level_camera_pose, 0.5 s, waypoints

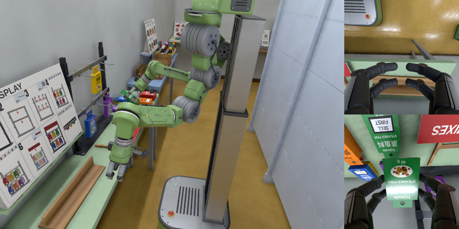R -226 563 1282, -61 79 9, -15 0 -99, 65, tips 19 -40 146, 18 41 147, -18 41 146, -18 -40 146. L -164 586 621, -17 99 2, -14 0 -99, 15, tips 18 15 130, 18 -15 131, -18 -15 131, -18 16 131. Base. Camera 698, 3 47 88, 100 -6 0
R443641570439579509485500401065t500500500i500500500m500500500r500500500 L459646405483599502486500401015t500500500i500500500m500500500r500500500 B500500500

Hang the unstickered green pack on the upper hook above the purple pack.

R440617556406530513486500401050t500515498i500480497m500480497r500520497 L459646405483599502486500401014
